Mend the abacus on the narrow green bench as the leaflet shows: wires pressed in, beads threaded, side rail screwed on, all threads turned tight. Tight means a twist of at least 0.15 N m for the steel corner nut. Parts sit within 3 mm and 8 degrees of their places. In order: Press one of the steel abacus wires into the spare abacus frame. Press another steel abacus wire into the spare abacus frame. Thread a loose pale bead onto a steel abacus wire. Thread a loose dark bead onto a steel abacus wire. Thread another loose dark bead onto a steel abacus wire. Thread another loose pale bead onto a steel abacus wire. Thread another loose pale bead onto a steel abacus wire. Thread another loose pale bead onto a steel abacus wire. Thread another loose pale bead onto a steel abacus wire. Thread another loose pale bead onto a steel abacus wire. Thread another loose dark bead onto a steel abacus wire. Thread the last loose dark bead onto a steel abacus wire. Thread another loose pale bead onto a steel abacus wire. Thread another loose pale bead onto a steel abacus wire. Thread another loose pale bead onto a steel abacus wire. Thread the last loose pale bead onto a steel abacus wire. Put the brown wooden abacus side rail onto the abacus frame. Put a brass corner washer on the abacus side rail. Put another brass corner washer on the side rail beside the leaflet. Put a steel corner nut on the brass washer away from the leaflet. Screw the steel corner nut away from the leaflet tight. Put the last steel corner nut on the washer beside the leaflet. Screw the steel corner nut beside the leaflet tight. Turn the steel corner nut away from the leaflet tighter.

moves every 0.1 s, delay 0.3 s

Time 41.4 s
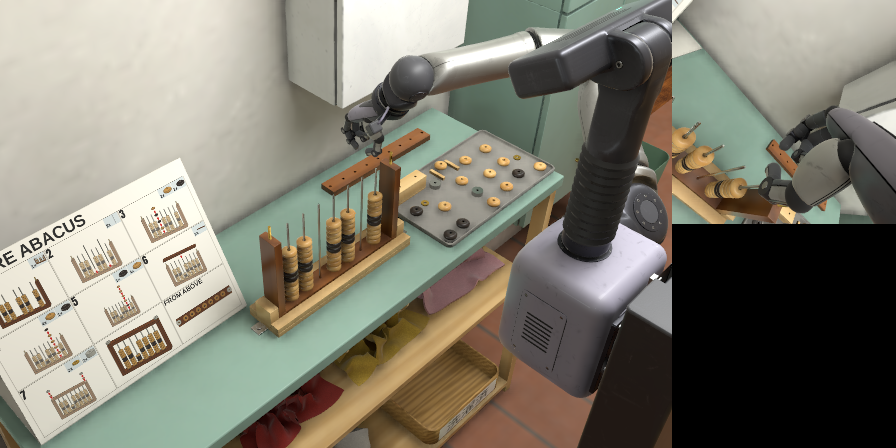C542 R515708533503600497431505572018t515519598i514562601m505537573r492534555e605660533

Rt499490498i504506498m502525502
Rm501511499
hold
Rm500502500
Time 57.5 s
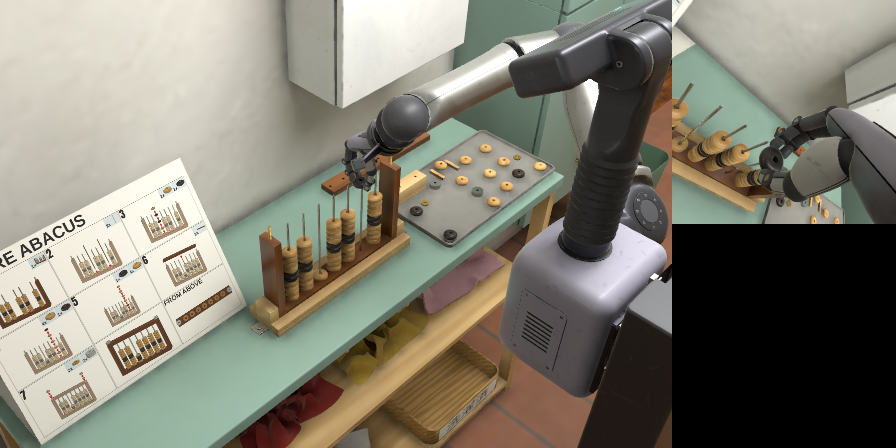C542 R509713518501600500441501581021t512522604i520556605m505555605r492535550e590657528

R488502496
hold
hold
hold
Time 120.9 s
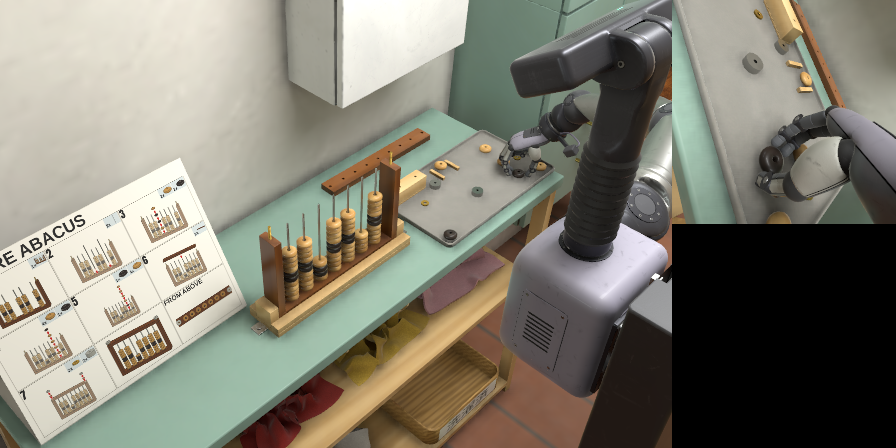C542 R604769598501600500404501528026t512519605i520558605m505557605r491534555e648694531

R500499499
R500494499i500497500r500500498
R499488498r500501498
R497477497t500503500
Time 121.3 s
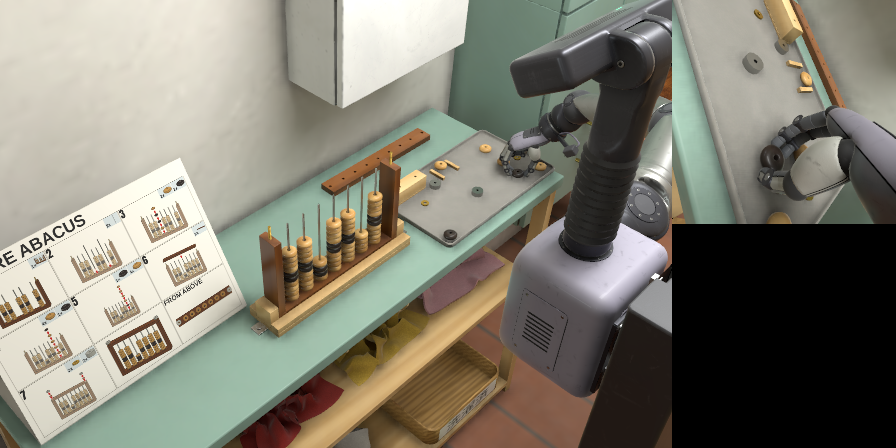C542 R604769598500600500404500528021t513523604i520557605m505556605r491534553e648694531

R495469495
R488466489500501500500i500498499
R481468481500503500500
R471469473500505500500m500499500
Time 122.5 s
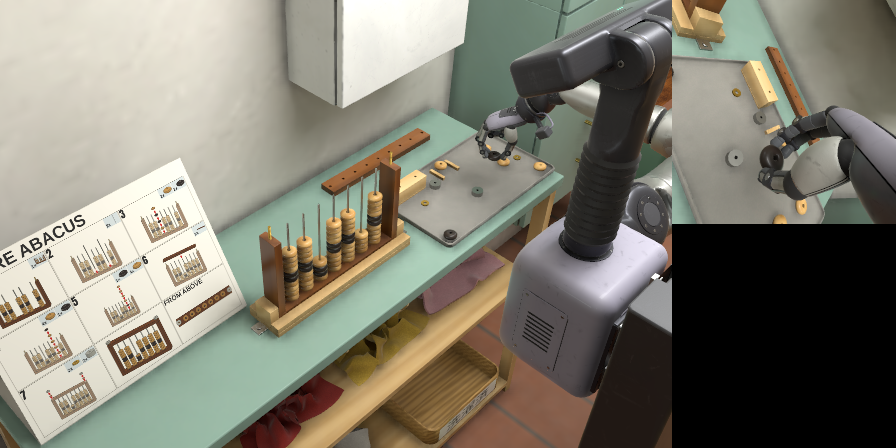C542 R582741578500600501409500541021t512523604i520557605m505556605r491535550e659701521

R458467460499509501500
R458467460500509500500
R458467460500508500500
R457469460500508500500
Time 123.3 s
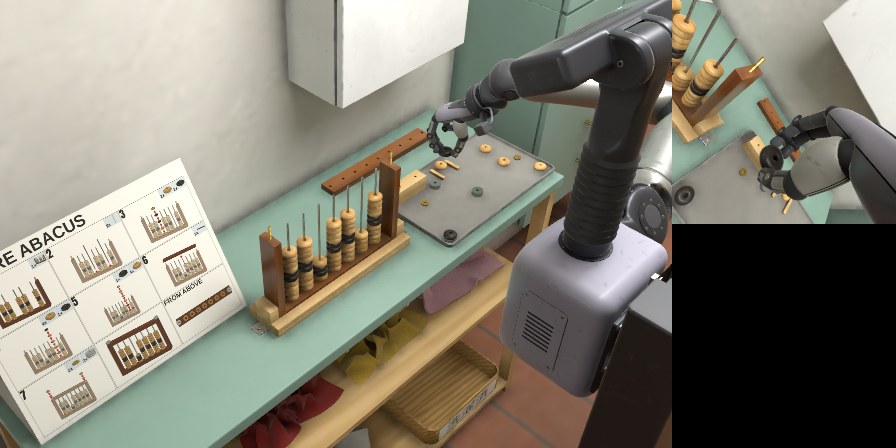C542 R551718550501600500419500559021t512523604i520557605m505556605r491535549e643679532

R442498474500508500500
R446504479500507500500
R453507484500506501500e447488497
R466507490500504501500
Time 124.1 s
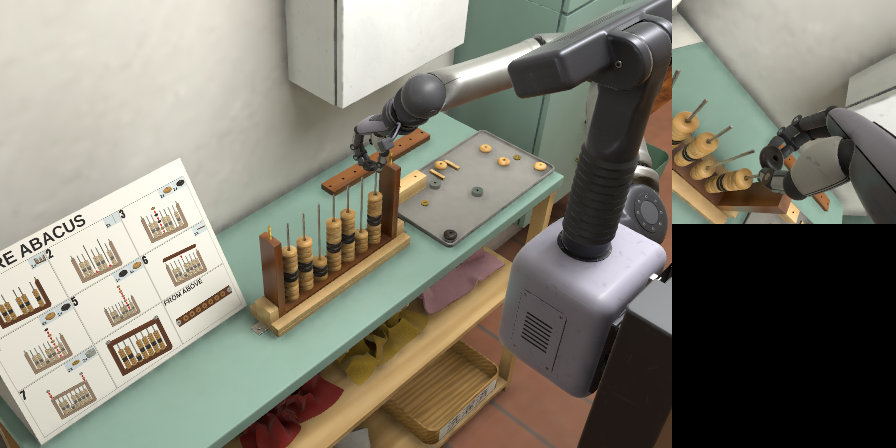C542 R517715534501600500430501572021t512523604i520557605m505556605r491535549e606660533

hold
R501502498
R502505498
R502507498500501500500
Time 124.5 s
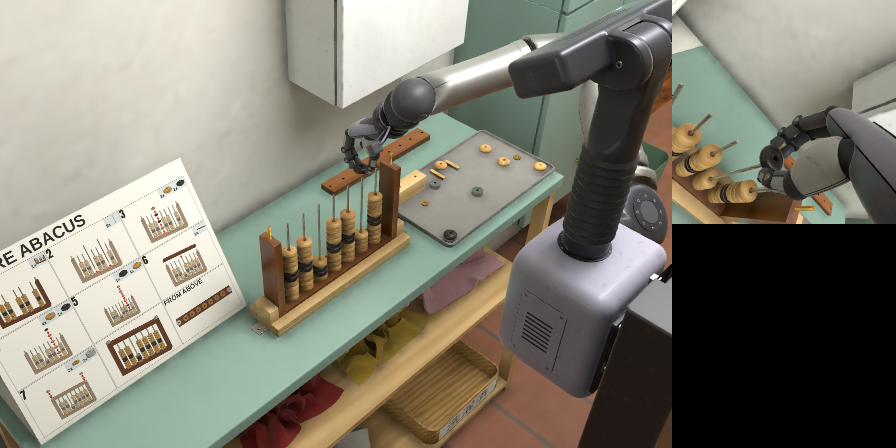C542 R515716533500600500430500572021t513522604i520557605m505556605r491535550e605660533

R502508499
R501508499
R500508499
R499508499
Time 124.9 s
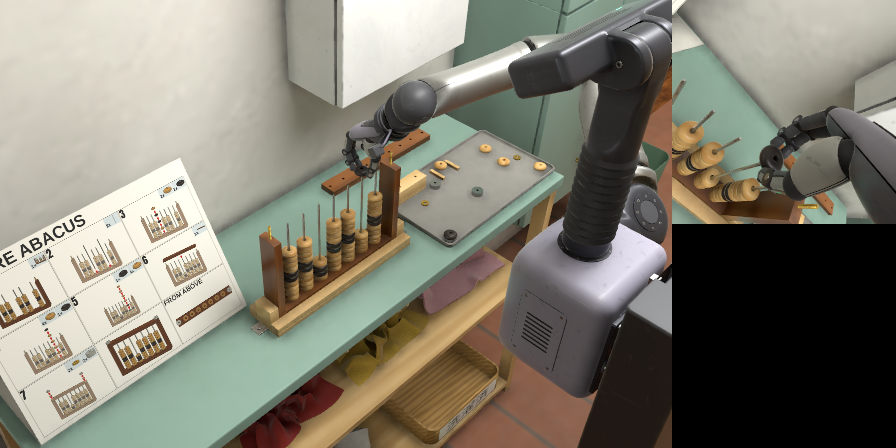C542 R516717533500600500431500572021t513522604i520557605m505556605r491535550e605661533

R499509498
R500510498
R500511499t500503500i500498500m500499500
R500509499t500501500i500499500
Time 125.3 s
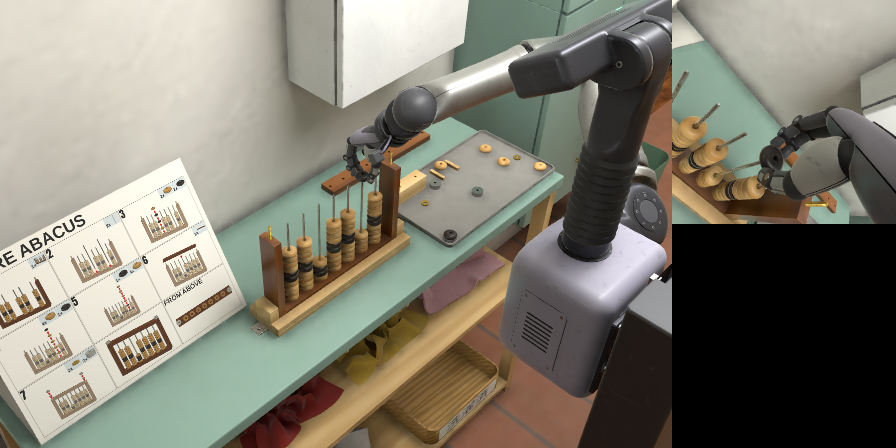C542 R516721533500600500431500572021t513522604i520557605m505556605r491535550e604661534

Rt500499500i500501500m500501500
R500497499t500498500i500502500m500502500
R500489499t500497500i500504500m500504500
R501479499t500496500i500505500m500505500
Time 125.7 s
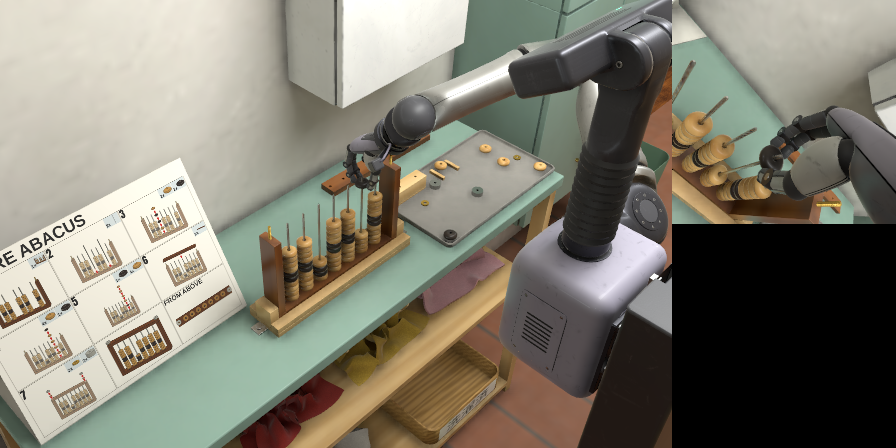C542 R516724533500600500431500572022t513522605i520557605m505556605r491535550e604662534

R504474498500499500500i500503500r500499502e509495498
R509476498500496500500r500499504
R515482498500493500500
R523490499500488500500t500499500r500500503
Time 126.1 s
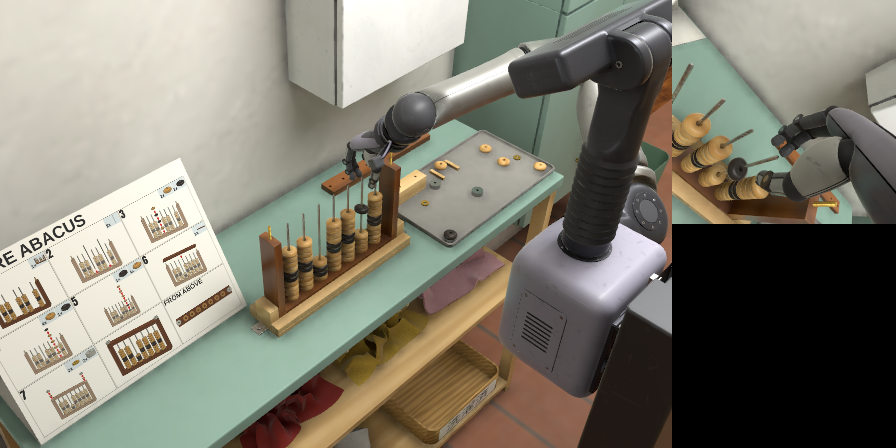C542 R516720533500600500431500572030t513518605i520562605m505560605r491535550e606661533

R529496498500484500500
R535502499500481500500
R537506500500479500500
R537511501500478500500
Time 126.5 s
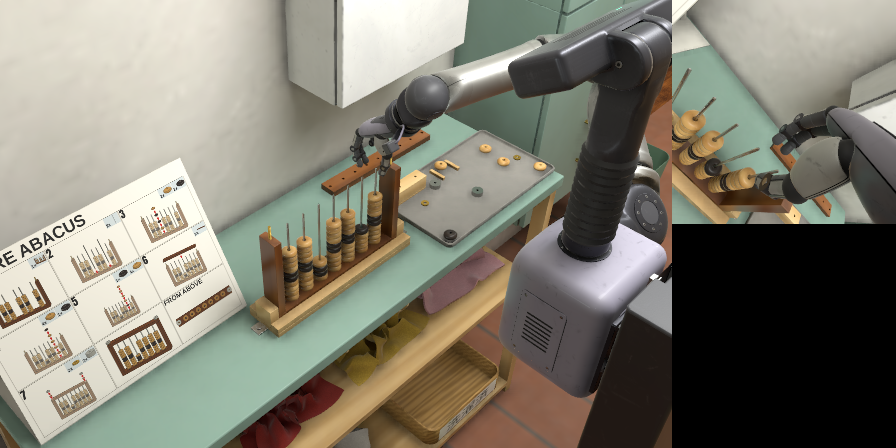C542 R522714533500600500424500565032t512517605i520562605m505562605r491534554e616663534

R535515503500478500500
R531520505500478499500
R528524507500478499500
R524528508500478499500
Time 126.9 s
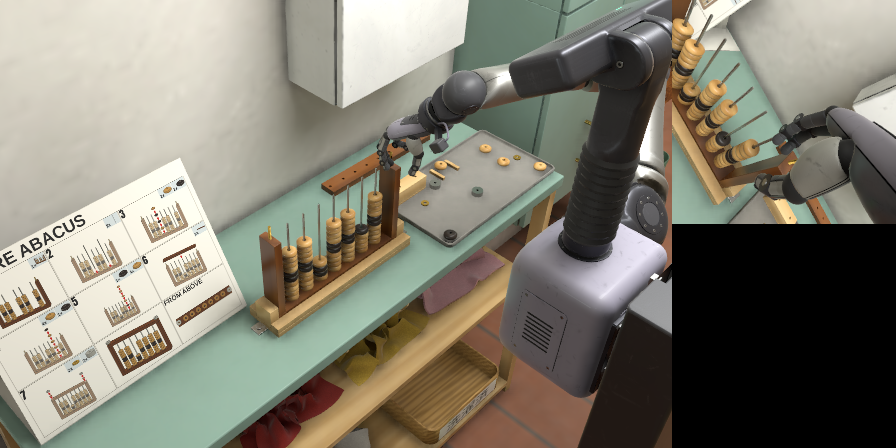C542 R535717533500600500410500543033t512517605i520562605m505562605r491534555e633672534

R522530510500478500500
R518532511500478500500
R516533511500478500500
R515534512500478500500
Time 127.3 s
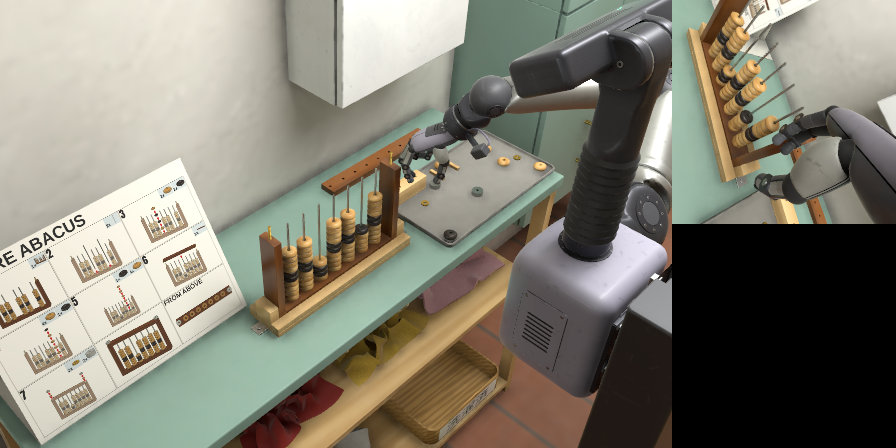C542 R545726536500600500401500517033t512517605i520562605m505562605r491534555e644683532

R515534512501478500500
R515534512501477500500
R515534511501477500500
R514534511500478500500
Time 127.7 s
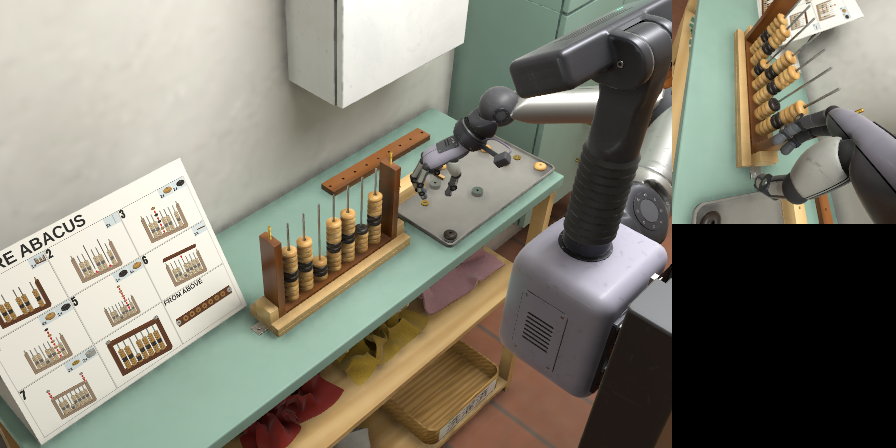C542 R551738540500600499401500490033t512517605i520562605m505562605r491534555e647689531

R514533511500479500500
R513530510500481500500
R511525509501483500500
R507518506501488500500
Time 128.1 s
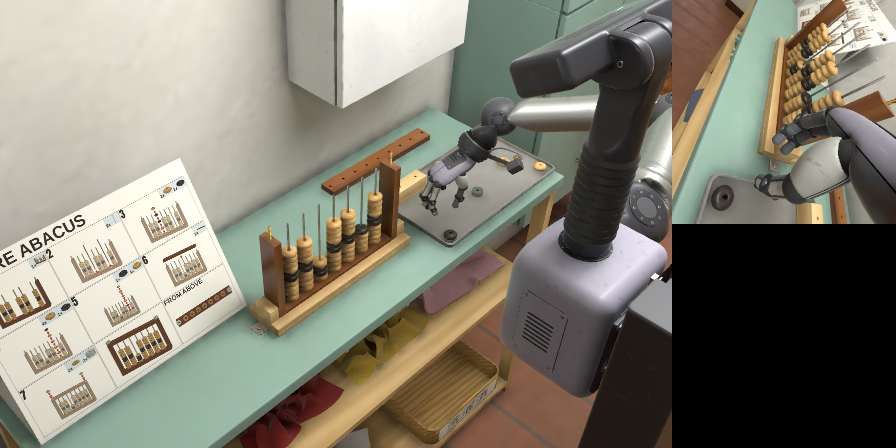C542 R557750544500600500407500463033t512517605i520562605m505562605r491534555e645690532

R504511503501492500500
R502505501
R501501500500498499500
hold
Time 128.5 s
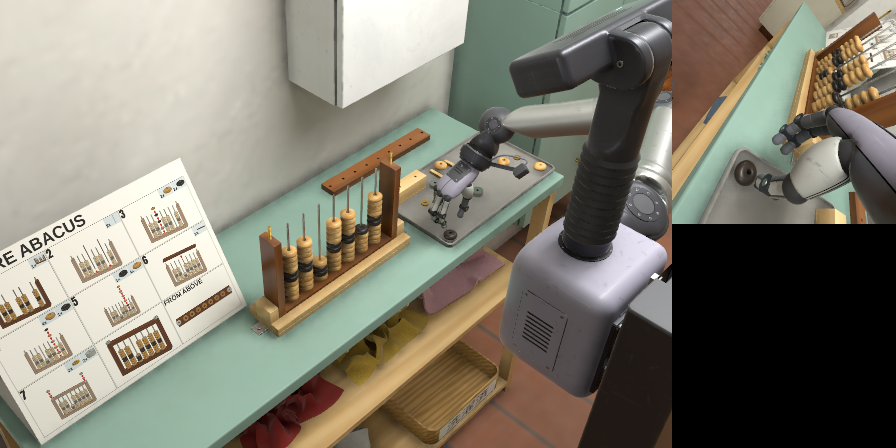C542 R561759547500600500416500446033t512517605i520562605m505562605r491534555e642691534

hold
hold
R499503500
R499508500
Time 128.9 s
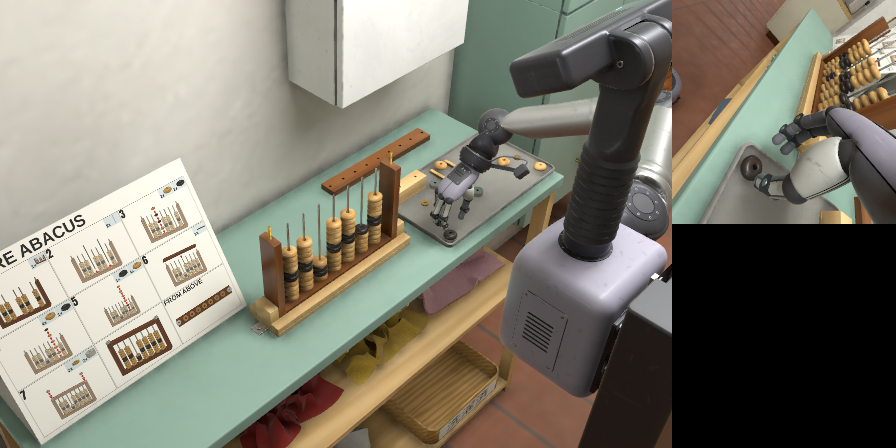C542 R561760548500600500417500444033t512517605i520562605m505562605r491534555e642691534

R500512500
R500513500
R500512500
R499510500
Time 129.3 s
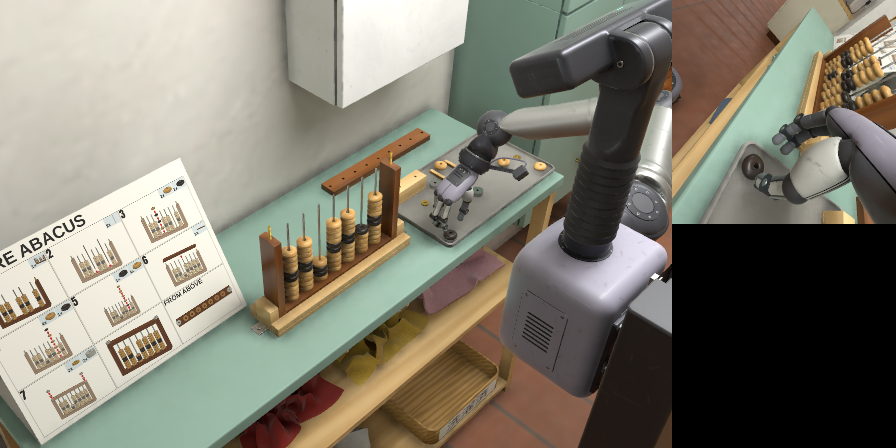C542 R561763548500600500417500444033t512517605i520562605m505562605r491534555e641691535

R499509499
R499507499
R500504499
R501501500
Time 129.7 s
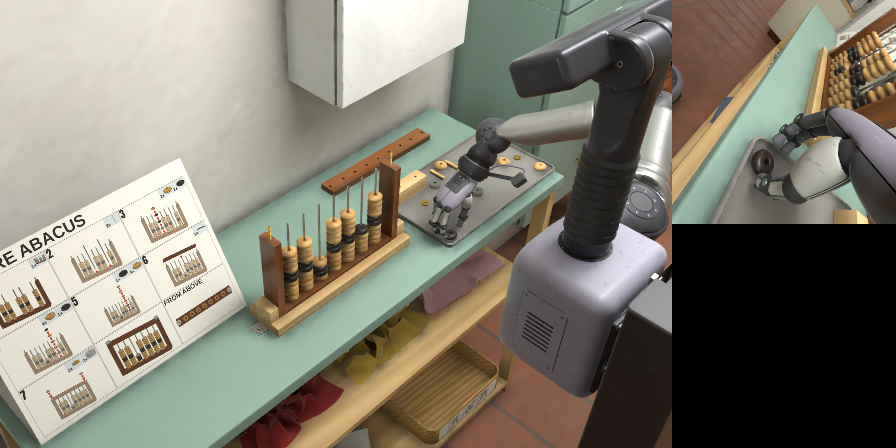C542 R561766548500600500417500444033t512517605i520562605m505562605r491534555e639692536

R503500501
R506500503
R508500505
R508500506
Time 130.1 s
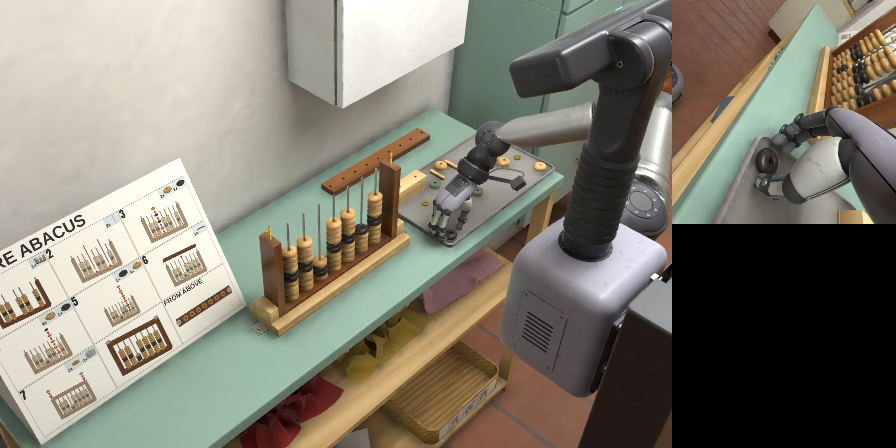C542 R561767548500600500417500444033t512517605i520562605m505562605r491534555e639692536

R505500503
R502502500
R499503498
R497504498
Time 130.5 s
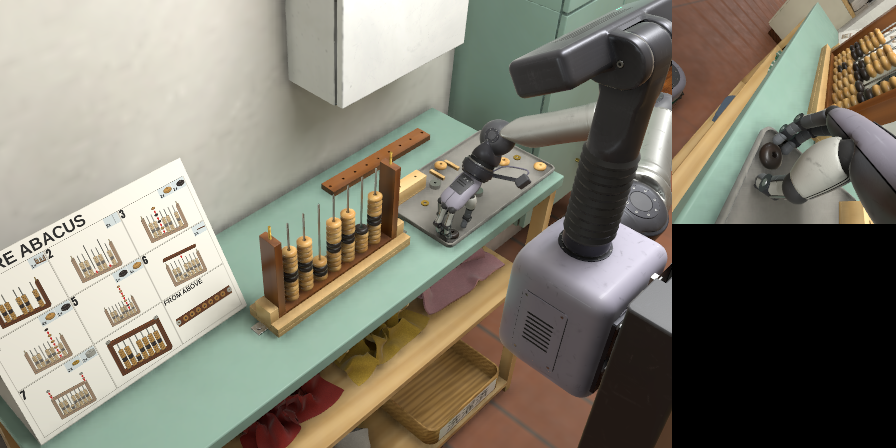C542 R564768550500600500417500444033t512517605i520562605m505562605r491534555e641692535

R497503498
hold
hold
Rt500505500i500496500m501496500
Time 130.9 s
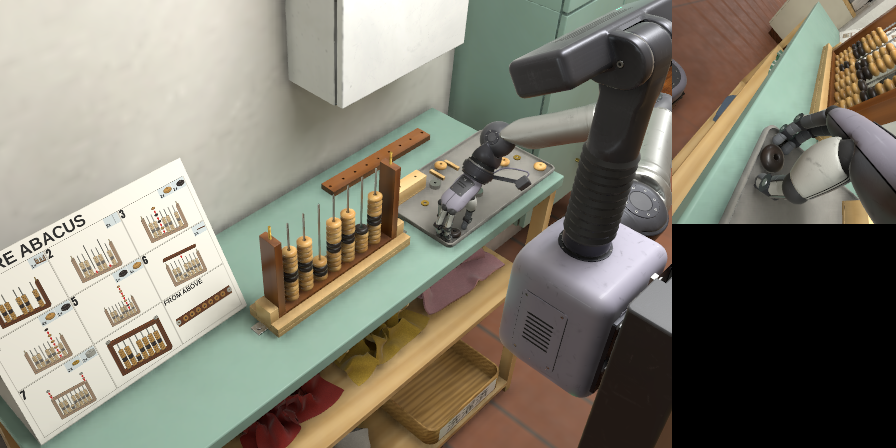C542 R564769550500600500417500444033t512517605i520562605m505562605r491534555e640692535

Ri500495500m501495500
Rt500506500i500495500
Rt500503500i500499500m500499500
Rt501507498i500498499m499498499r500500499
Ri500497499m499497499r500500497
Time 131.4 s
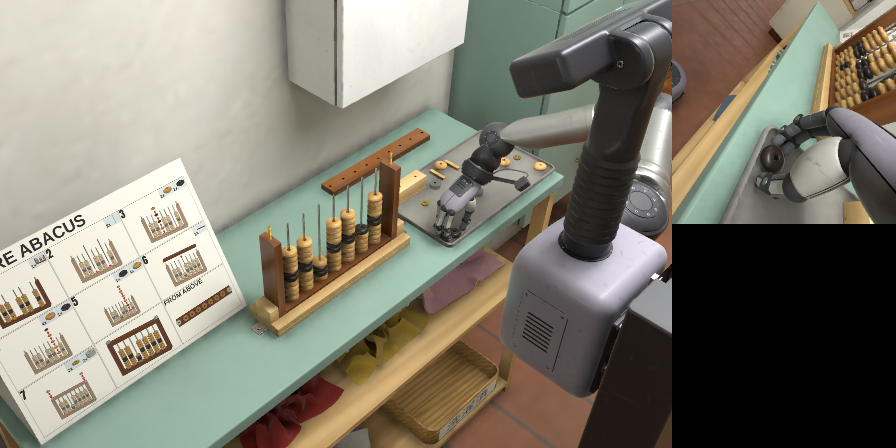C542 R564769550500600500417500444026t512519605i520558605m506558605r491534555e640692535

R500499499t501506499
R500494500i499497500
R500487499t500503500m500499500r500501498
R498476498i499498500
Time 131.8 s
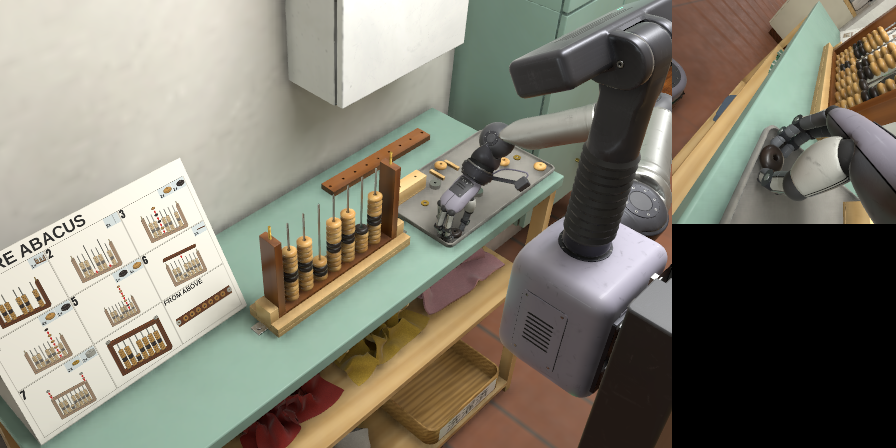C542 R563769550500600500417500444021t513523604i520557605m505556605r491534553e640692535

R496468497500501500500e511499495
R492464495500507500500
R489466492500513500500
R484466489500518500500
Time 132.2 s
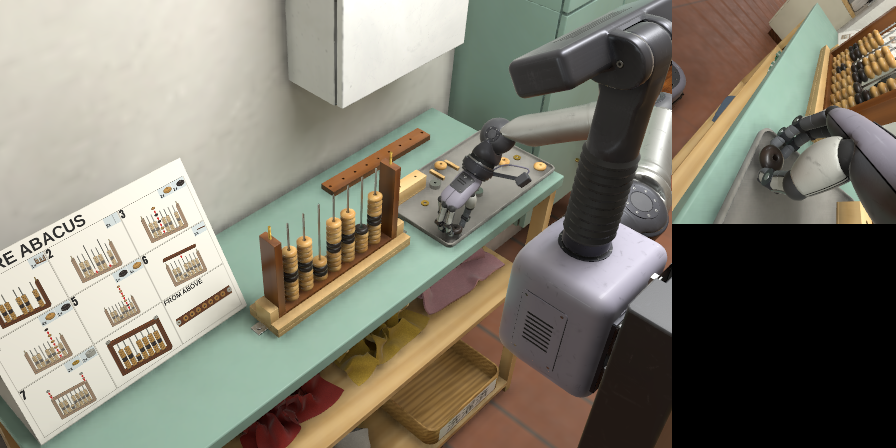C542 R563764550500600500417500444022t513522604i520557605m505556605r491535551e642692534

R480466486500521500500
R478466485500523500500
R478466484500523500500t499504499i500497499
R478465485500523501500t499505499i500496499m501498499
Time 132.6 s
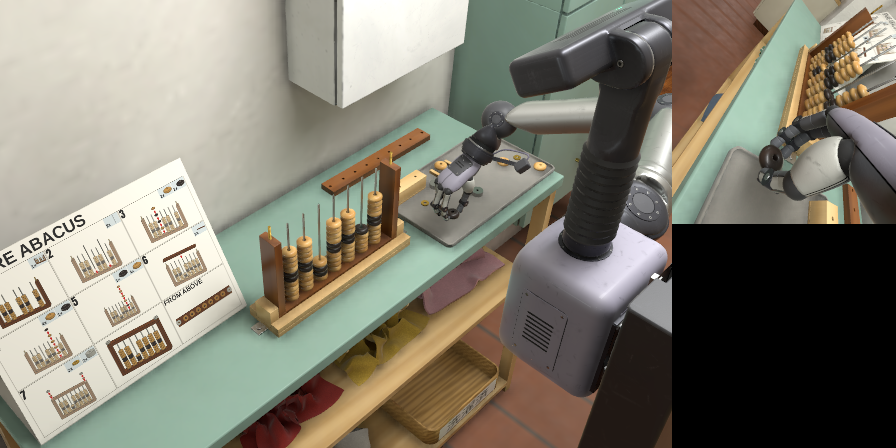C542 R559751547500600500409500458022t513522604i520557605m505556605r491535551e646691532

R478465485500523501500r500500499
R478465485500524501500t501505499
R477466484499524500500m500498500
R478466484499524500500
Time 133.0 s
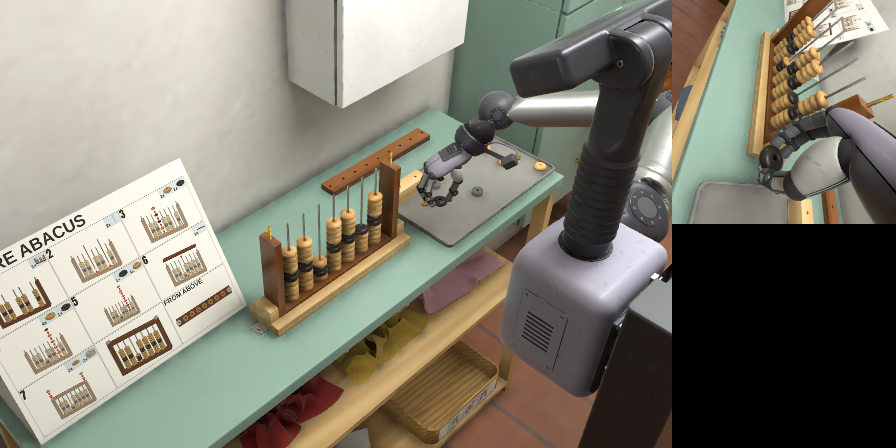C542 R551739542500600500401500485021t512522604i520557605m505556605r491535551e645687532

R477466485500523500500
R476467486500523500500
R474469486500523500500
R470473488500523500500e464468502
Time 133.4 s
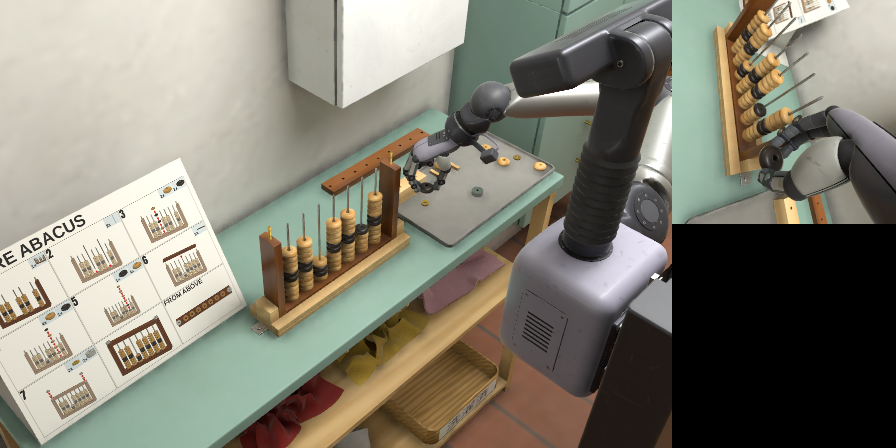C542 R542726536500600500402500518021t512522604i520556605m506555605r491535550e640680534

R466477491500523501500e458468500
R462485494500523501500e452472499
R460492497500523501500
R462499500500521500500t501504499
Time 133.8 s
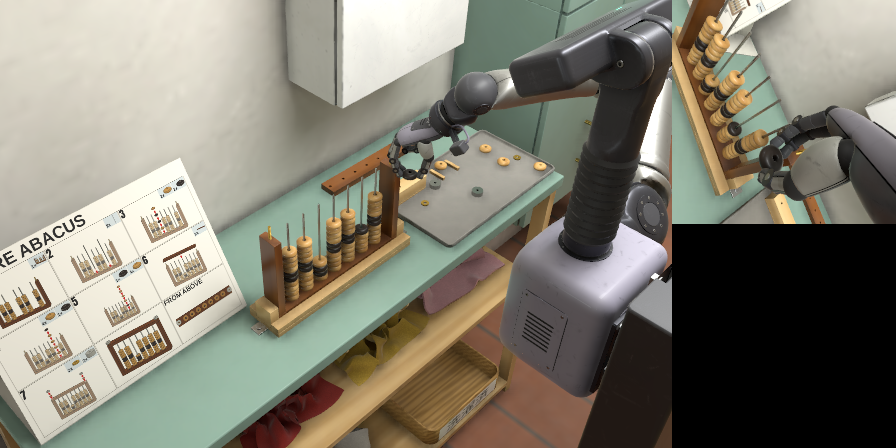C542 R532716532500600500410500544021t512522604i520556605m505555605r491535550e627668534

R468503502500518500500i499498499
R477504503500513500500
R486503502501508501500i499498500r500500501
R493502500501504501500
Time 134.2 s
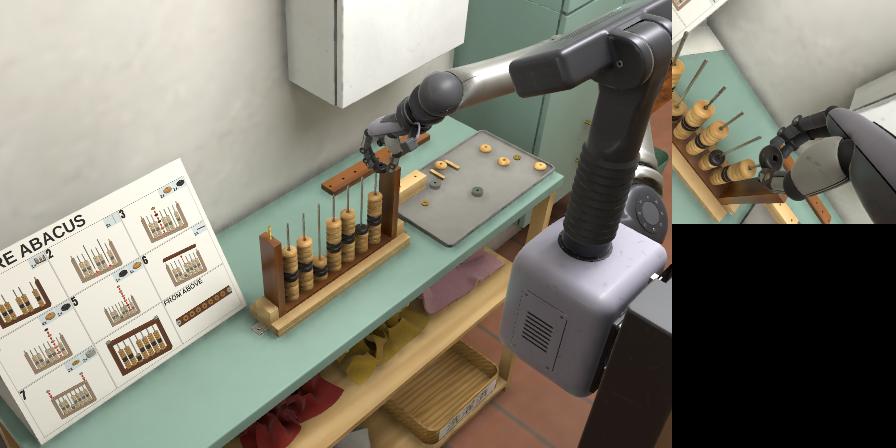C542 R520714532500600500423500564021t512522604i520556605m505555605r491535550e610660533

R497501499
hold
R500499499500500500500
R500499499
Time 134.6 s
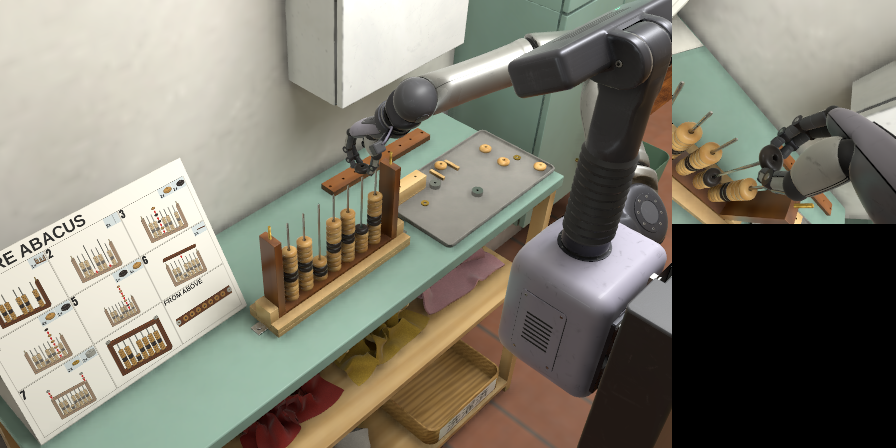C542 R515715533500600500430500572021t513522604i520557605m505555605r491535551e605659532

R500500499
R501502499
R501505499
R501507499
R501508499
R500508499
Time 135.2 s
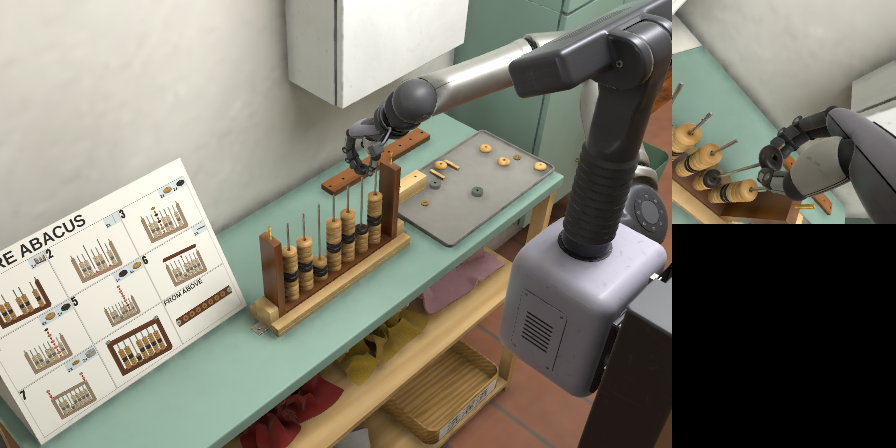C542 R515716533500600500430500572021t513522604i520557605m505555605r491535551e605659532

R500508499
R500508499
R500509498
R500510498
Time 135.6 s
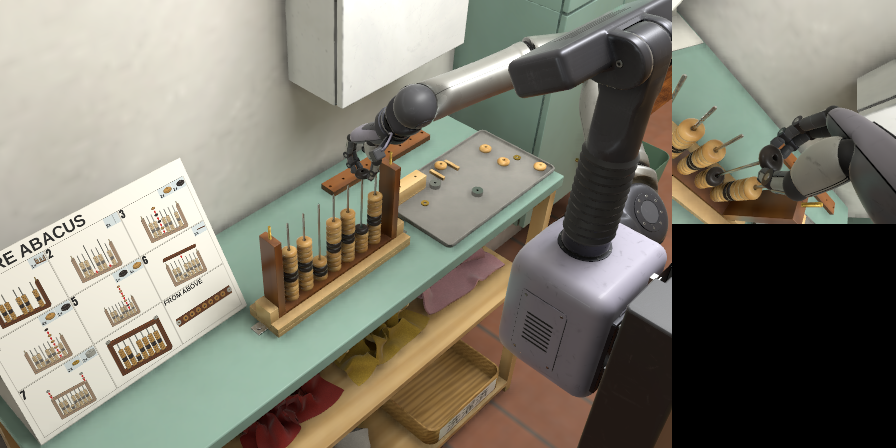C542 R516719533500600500430500572021t513522604i520557605m505555605r491535551e605660533

R499511499t500503500
R499509499t500501500i500499500m500499500
Rt500499500i500501500m500501500
R500496499t500498500i500503500m500503500
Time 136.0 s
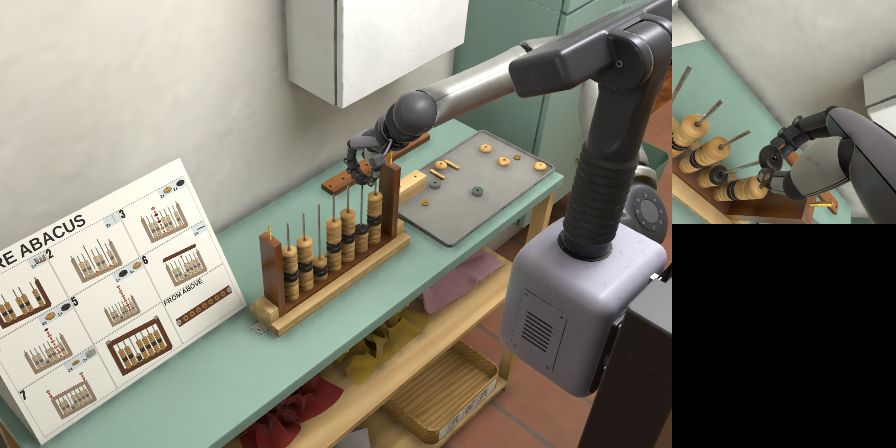C542 R516722533500600500430500572021t513522604i520557605m505555605r491535551e604661533

R500488499t500497500i500504500m500504500
R501479500t500496500i500505500m500505500e506496498
R504474502t500495500i500504500m500506500r500499502e509496498
R510476508r500499503e516498500
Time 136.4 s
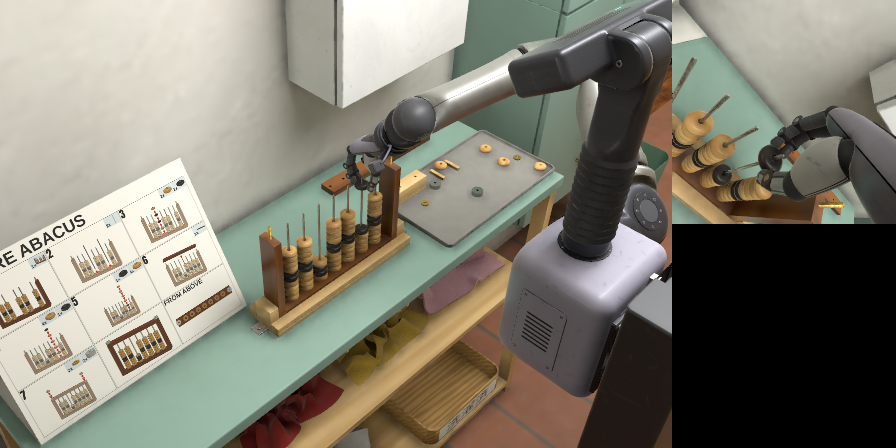C542 R516724533500600500430500572025t512520605i520559606m505557605r491535551e604661533

R517482516r500499504e522502502
R526491526e532509504
R535497534e540515505
R542503540e546521504
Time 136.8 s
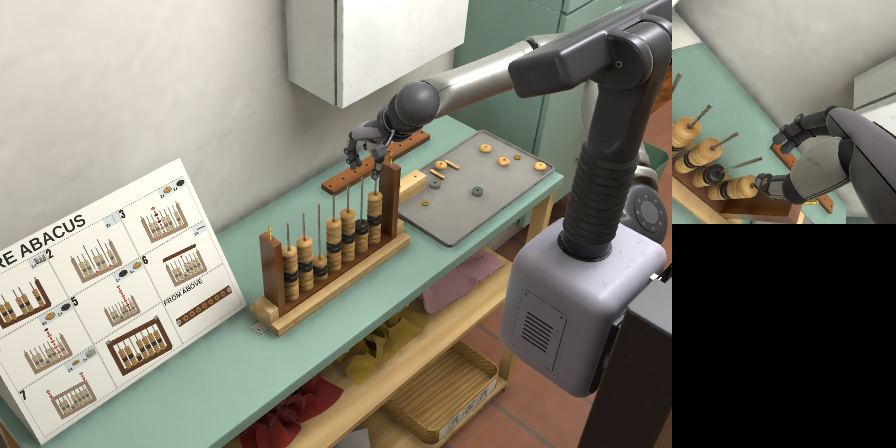C542 R518715535500600500430500572035t512516605i520563606m506563605r491534553e609660533

R545508542e548526503
R546514543e545531501
R546519542
R545524541
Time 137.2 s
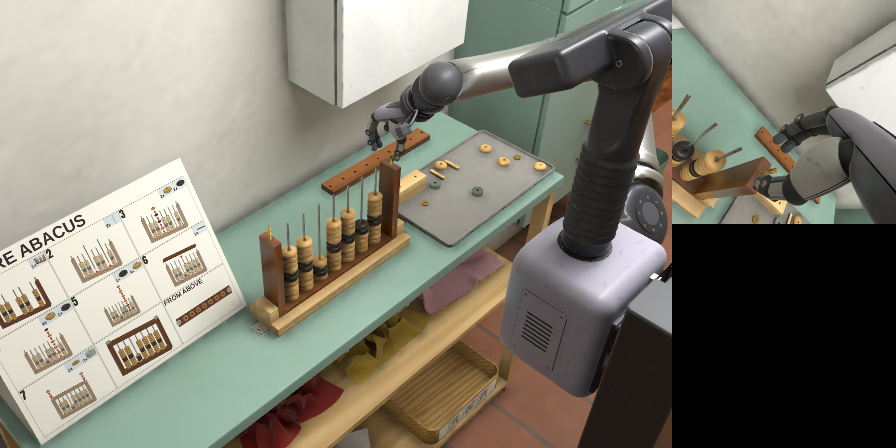C542 R531715548500600500430500572036t512515605i520563606m506564605r491534555e625667534

R543528539
R542531539
R542533538
R543533538
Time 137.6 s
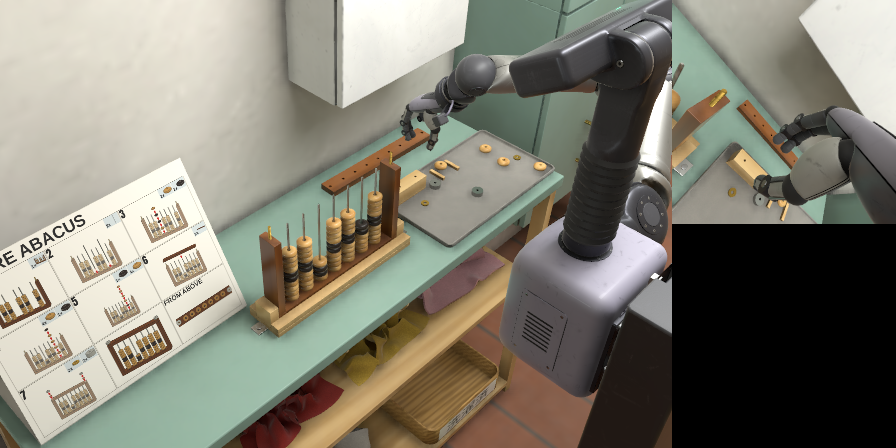C542 R549723565499600500430500572036t512515605i520563606m506564605r491534555e640678533

R543533538
R542533538
R542533538
R542533538
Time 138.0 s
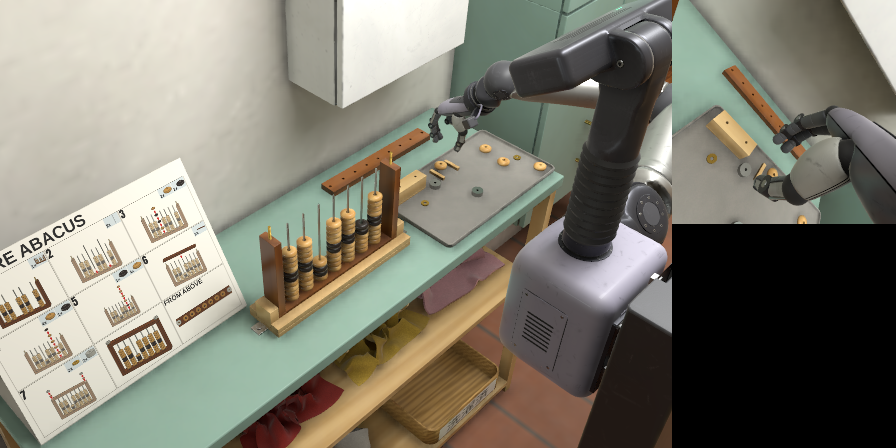C542 R563734577500600500430500572036t512515605i520563606m506564605r491534555e649688530

R542532538
R542532538
R542531537
R538528534
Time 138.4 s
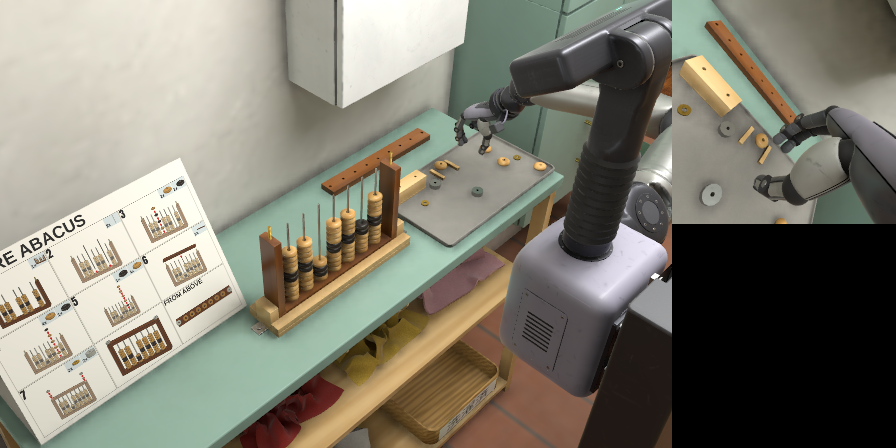C542 R578746591500600500430500572036t512515605i520563606m506564605r491534555e653693528

R532524529
R523517522
R515511514
R507505507
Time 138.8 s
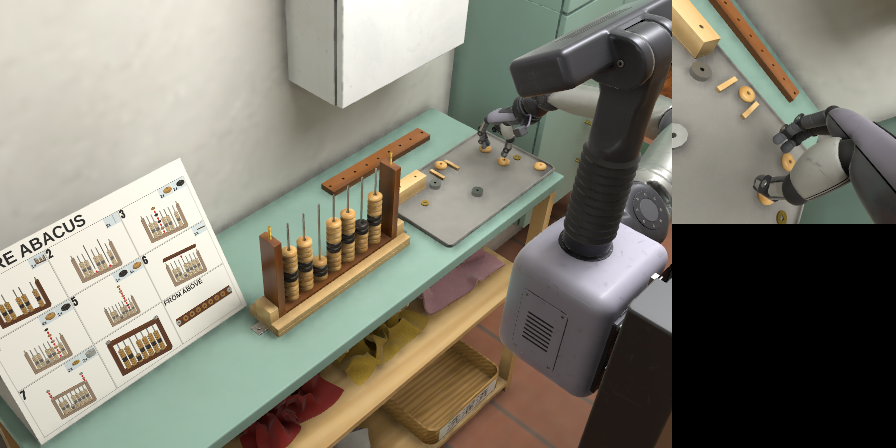C542 R593757604499600500430500572036t512515605i520563606m506564605r491534555e650693529

hold
hold
hold
R499502499
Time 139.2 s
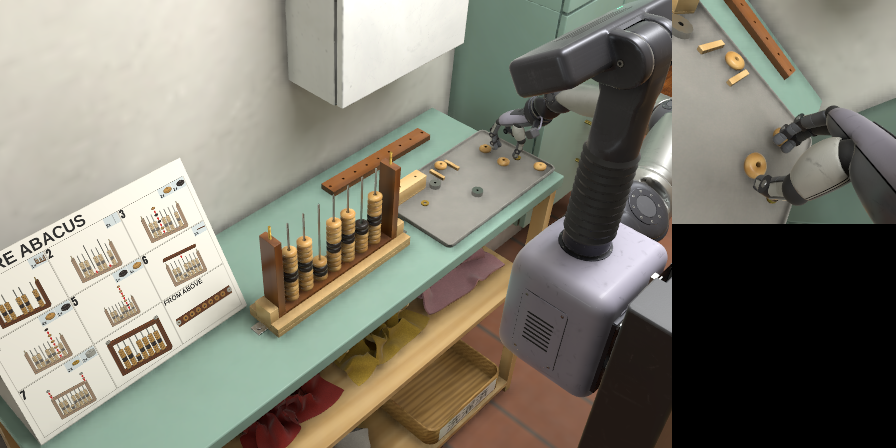C542 R598761609500600500430500572036t512515605i520563606m506564605r491534555e648692531

R499507499
R499513500
R498517500
R498517500
R499513499
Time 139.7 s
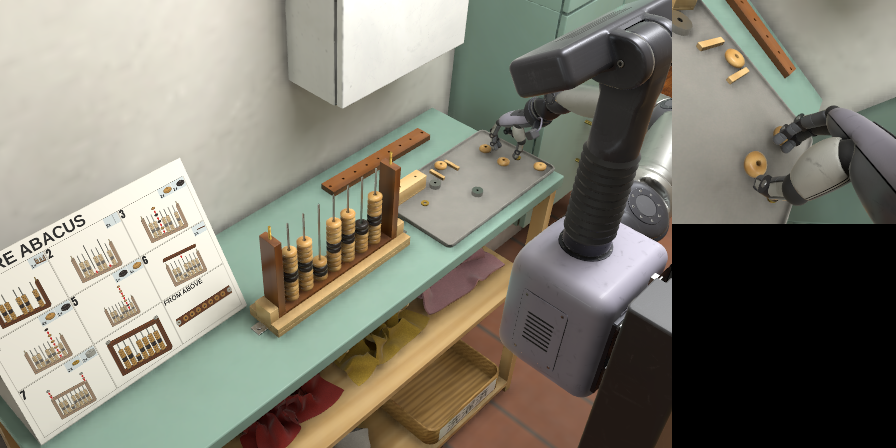C542 R598764609500600500430500572036t512515605i520563606m506564605r491534555e647692532

hold
hold
hold
Rt500505500i500495500m500496500
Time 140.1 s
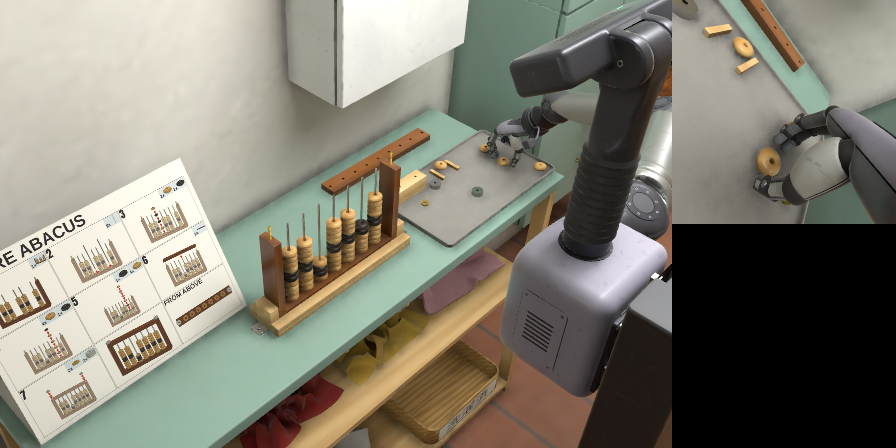C542 R598769609500600500430500572036t512515605i520563606m506564605r491534555e644693533

Rt500506500i500494500m500495500
Rm500495500
Rt500505500i500496500m500495500
Rt500504499i500497499m500498499
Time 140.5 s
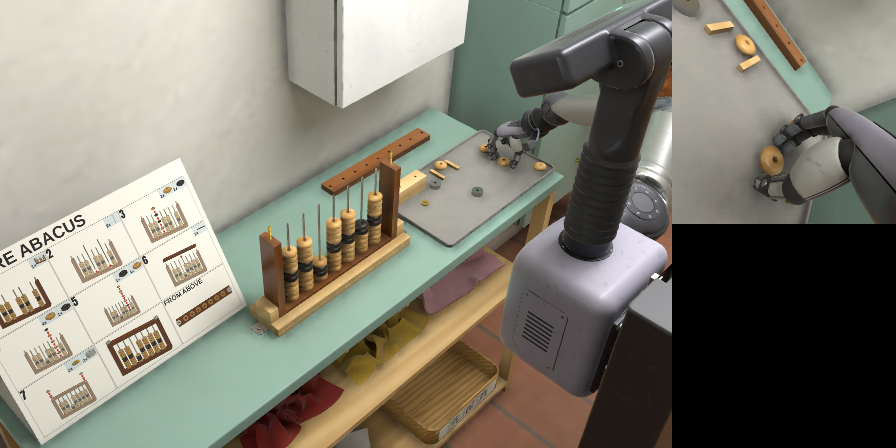C542 R598769609500600500430500572030t512518605i520560606m506561605r491534555e644693533

Rt501506499i500496499m500498499r500501498
Rt501504499i500497499r501500497
R499495499t501504499m500498500
R499489499r500500498
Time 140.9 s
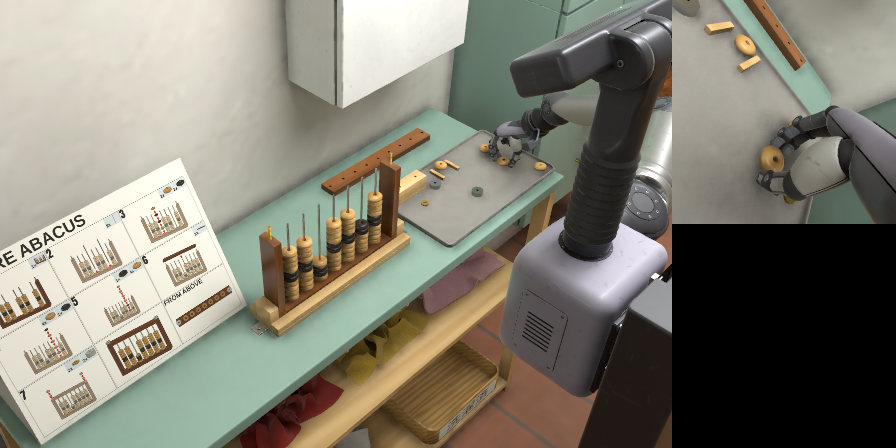C542 R598769609500600500430500572023t512522604i520557605m505557605r491534555e644693533

R498478498r500501498
R496470495
R490466490
R483466483
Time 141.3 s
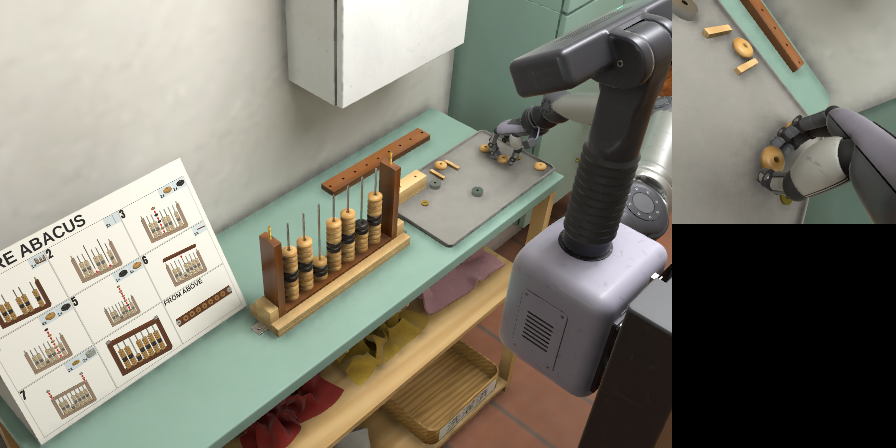C542 R597764609500600500430500572022t513522604i520556605m506557605r492534551e645692532

R474467475
R468467469t500505499m500498499
R463466465i499497499r500500499
R461465463
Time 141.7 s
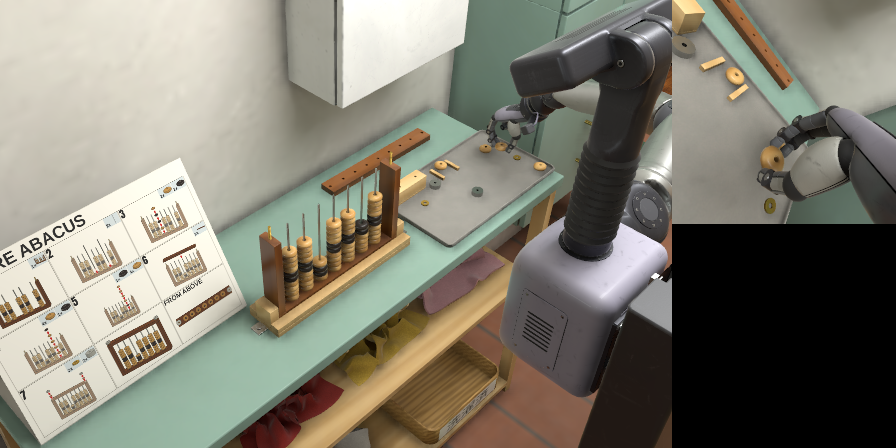C542 R592754604500600500430500572022t513522604i520556605m506557605r492535551e651692529

R461464463
R461464463
R461465463e493489505
R460465462e488485507
